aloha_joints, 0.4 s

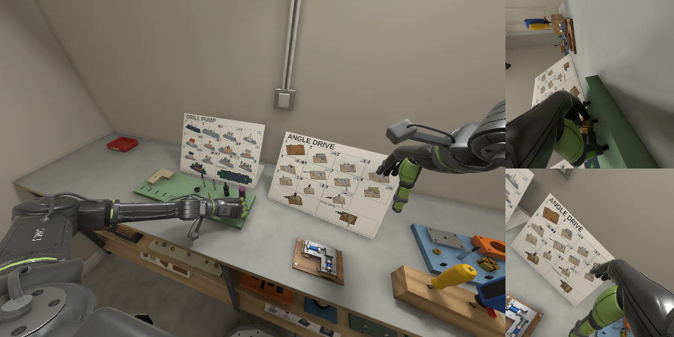R joints 92 51 -64 120 -110 98 -117, 457 -192 314, 0 0 -100, 100 0 0, 96, tips 15 -12 123, 21 106 124, 4 106 125, -13 107 122, -28 104 102. L joints 54 65 -89 105 20 -1 -22, 504 210 26, 82 -4 -57, 5 100 0, 8, tips 17 -29 107, 18 -61 108, 6 -43 74, -10 -41 66, -22 -39 59. Torso joints 457. Base. Head 18 40. Camera 104 26 596, 73 23 -64, 30 -95 0
[0.935, 1.129, -1.553, 1.838, 0.341, -0.020, -0.382, 0.08, 0.017, -0.029, 0.107, 0.018, -0.061, 0.108, 0.006, -0.043, 0.074, -0.010, -0.041, 0.066, -0.022, -0.039, 0.059, 1.600, 0.898, -1.111, 2.102, -1.913, 1.718, -2.050, 1.00, 0.015, -0.012, 0.123, 0.021, 0.106, 0.124, 0.004, 0.106, 0.125, -0.013, 0.107, 0.122, -0.028, 0.104, 0.102, 0.457, 0.000, 0.000, 0.000, 0.309, 0.697]

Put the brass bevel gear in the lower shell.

[0.935, 1.128, -1.553, 1.836, 0.341, -0.019, -0.382, 0.03, 0.018, -0.033, 0.105, 0.019, -0.056, 0.106, 0.006, -0.043, 0.072, -0.010, -0.041, 0.064, -0.021, -0.039, 0.058, 1.600, 0.897, -1.111, 2.101, -1.913, 1.718, -2.050, 1.00, 0.015, -0.012, 0.123, 0.021, 0.106, 0.124, 0.004, 0.106, 0.125, -0.013, 0.107, 0.122, -0.028, 0.104, 0.102, 0.457, 0.000, 0.000, 0.000, 0.309, 0.697]
